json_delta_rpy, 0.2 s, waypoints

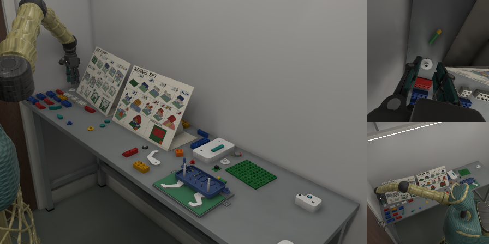R 946 -463 68, 0 0 -100, -93 -36 0, 38. Base. Camera -1201 -354 781, 84 -33 -43, -35 -94 3

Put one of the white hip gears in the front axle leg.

{"arm": {"position": {"x": 3.0, "y": -1.5, "z": -9.9}, "rotation": {"roll": -0.4, "pitch": 0.3, "yaw": 5.2}, "grip": 0.25}, "base": {"forward": -0.1, "left": 0.0, "turn_left": 0.0}}
